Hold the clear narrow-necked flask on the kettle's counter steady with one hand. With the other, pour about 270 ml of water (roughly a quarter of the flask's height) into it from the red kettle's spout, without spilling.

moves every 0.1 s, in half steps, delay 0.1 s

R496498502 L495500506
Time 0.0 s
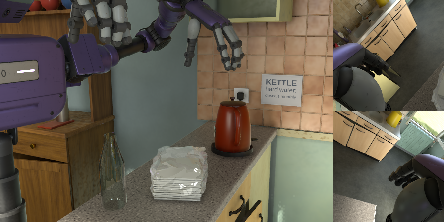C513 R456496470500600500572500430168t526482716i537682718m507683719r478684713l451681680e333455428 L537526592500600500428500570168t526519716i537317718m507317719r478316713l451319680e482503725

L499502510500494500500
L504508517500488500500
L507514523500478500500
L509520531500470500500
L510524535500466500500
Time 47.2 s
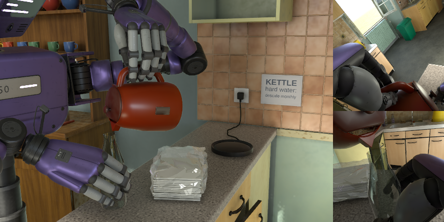C513 R453609514542572555585490449072t527530718i536627720m507629720r478622713l452625691e319591400 L473527526505597476453523585000t527429715i537408720m508413716r479412713l452405691e522525652

L479488492505500489500
L477488491508500487500
L479486494510500487500
L483484494510502487500
L486486496510502487500e498476468
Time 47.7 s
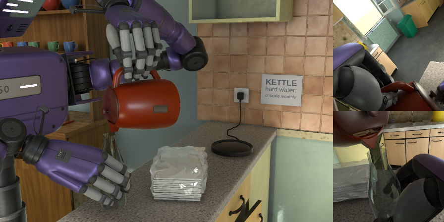C513 R453609514542572555585490449072t527530718i536627720m507629720r478622713l452625691e319591400 L469527524512597480454523586000t527429715i537408720m508413716r479412713l452405691e522519643

Re494496495 L488486499507500489500e498476484
L490486499505500491500e497478490
L490486499e497482494
L492490501503500494500e501494494
hold
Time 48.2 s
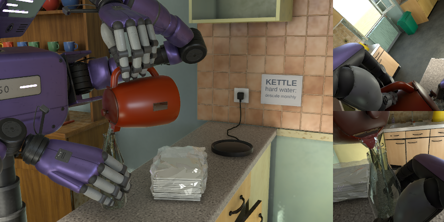C513 R453609514542572555585490449072t527530718i536627720m508629720r478622713l452625691e319591400 L468526522518597484456522587000t527429715i537408720m508413716r479412713l452405691e521510640

L494488503
L494488501503500494500
L492488501505500494500
L492490501
L494490501
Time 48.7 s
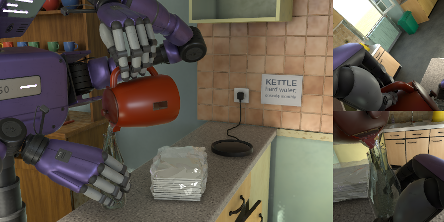C513 R453609514542572555585490449072t527530718i536627720m508629720r478622713l452625691e319591400 L467525522519597485456522587000t527429715i537408720m508413716r479412713l452405691e520509639

L494490501503502494500
hold
L492490501505500494500
Le501500490
L494490501e500494498
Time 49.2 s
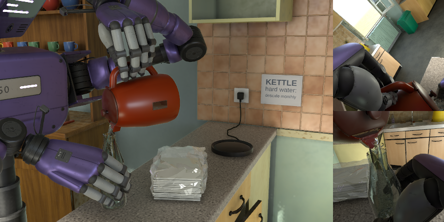C513 R453609514542572555585490449072t527530718i536627720m508629720r478622713l452625691e319591400 L467525522520597486457522587000t527429715i537408720m508413716r479412713l452405691e520508637

L494490501503500494500e498486504
L492488501e498486504
L492488501503500494500e500494496
L492488501t502473489i498517493r501509495e503502488
Le504506482
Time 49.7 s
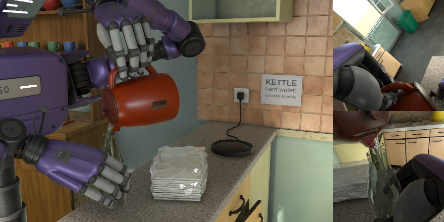C513 R453609514542572555585490449072t527530718i536627720m508629720r478622713l452625691e319591400 L467525522522597486457522588000t527429715i537408720m508413716r479412713l452405691e518503640

L492492501505500494500
hold
L492490499
L494490501503500494500
L494490501
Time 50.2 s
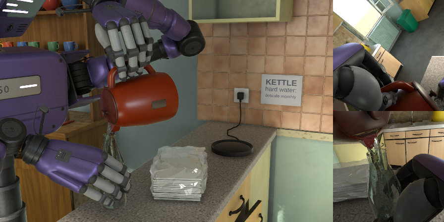C513 R453609514542572555585490449072t527530718i536627720m508629720r478622713l452625691e319591400 L466525521523597487457522588000t527428715i537408720m508413716r479413712l452405691e518502637

L492490501
L492490501505500494500
hold
L492490501
L492490501
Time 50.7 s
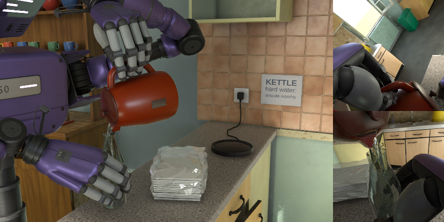C513 R453609514542572555585490449072t527530718i536627720m508629720r478622713l452625691e319591400 L465525521525596488458521588000t527428715i537408720m508413716r479413712l452405691e518501636

L492490501503500494500e503502490
L494490499e501498492
L492490499505500494500e500490498
Rt500516498i500491498m500493498r500499500l500498500 Le498488500
L492490503e500492502
